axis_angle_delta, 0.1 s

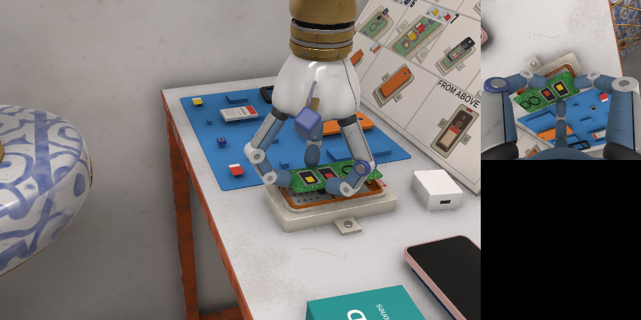R 456 -149 39, -1 0 -100, -44 90 0, 45, tips 0 -31 133, 26 14 132, -26 15 132. Camera 228 -538 337, 30 80 -52, 93 -36 -1

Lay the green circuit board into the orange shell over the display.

position: 0.0 0.0 -0.6; gripper: 4.1; thumb: 0.0 0.2 0.0; index: -0.1 0.0 -0.1; middle: 0.2 -0.1 -0.1
